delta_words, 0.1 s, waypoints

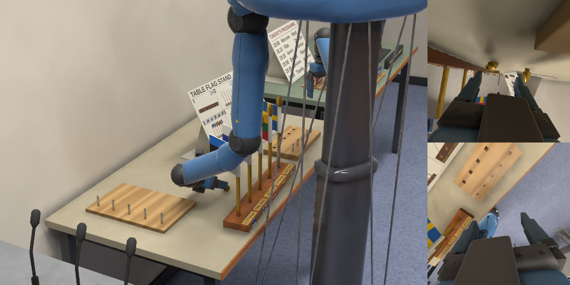R 419 832 2383, 0 100 0, 89 0 45, 94. L -2 1055 2046, 49 50 71, -82 0 57, 72. Base. Camera 1865, 0 40 92, 100 1 0

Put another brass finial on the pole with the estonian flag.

R right 0 L right 0 tipaway 0 B500500500
